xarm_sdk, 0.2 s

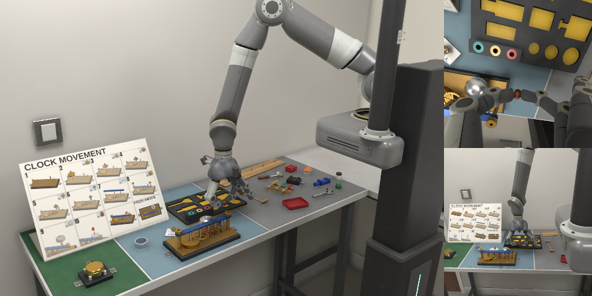R 373 348 933, 1 -2 -100, 19 -98 2, 10, tips 0 -19 157, 30 114 166, 0 14 160, -30 106 171. Camera -691 1082 1599, 78 -53 -34, -56 -83 0
arm.set_servo_cartesian([372.8, 348.2, 933.5, 178.8, -0.1, 10.9])
arm.set_gripper_position(55)
arm.move_thumb(0.0, -18.8, 157.3)
arm.move_index(30.3, 113.6, 166.3)
arm.move_middle(0.0, 14.4, 159.6)
arm.move_ring(-30.3, 105.6, 171.0)

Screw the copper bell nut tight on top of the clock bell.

arm.set_servo_cartesian([372.1, 374.9, 941.3, 178.8, -0.1, 19.9])
arm.set_gripper_position(0)
arm.move_thumb(0.0, -16.3, 156.3)
arm.move_index(30.3, 113.8, 166.3)
arm.move_middle(0.0, 11.4, 158.3)
arm.move_ring(-30.3, 105.5, 171.1)
